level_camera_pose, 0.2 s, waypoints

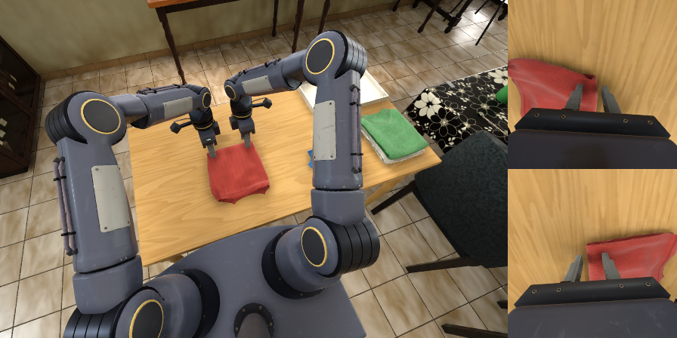R -30 690 498, 6 99 -16, 33 -17 -93, 36. L -154 691 454, 6 99 -16, -32 17 93, 36. Base. Camera 725, 0 88 48, 100 0 0
R492672375506599484533483407036 L462673363506599484468517593036 B500500500

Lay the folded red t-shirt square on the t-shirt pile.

R492675375506599484533483407036 L462675363506599484468517593036
